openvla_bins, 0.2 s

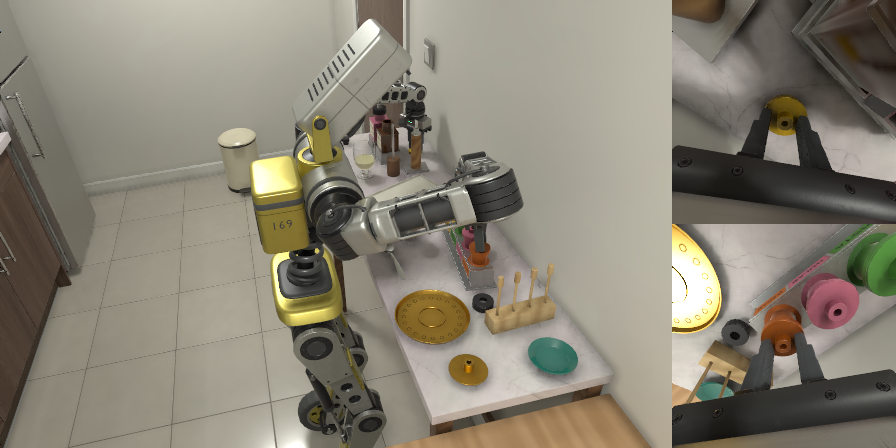R 353 44 1285, 21 82 53, 34 -57 75, 26. L 291 -282 1921, 10 80 59, -64 -40 65, 30. Base. Camera 923, -8 -81 -58

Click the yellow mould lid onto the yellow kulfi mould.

128 128 128 128 128 128 79 128 128 128 128 128 127 0 128 128 128
